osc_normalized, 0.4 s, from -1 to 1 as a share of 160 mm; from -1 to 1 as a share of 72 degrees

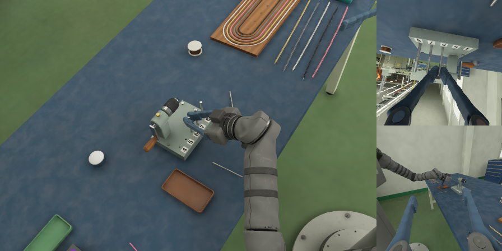R 355 -243 231, 33 94 -7, 94 -32 9, 124. L 676 139 100, 88 0 -47, 0 100 0, 4. Camera 280 534 918, 40 -38 -83, -81 -57 -12

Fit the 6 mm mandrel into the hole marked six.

[0.000, 0.000, 0.000, 0.000, 0.000, 0.000, -1.00, 0.000, 0.000, 0.000, 0.000, 0.000, 0.000, 0.69]
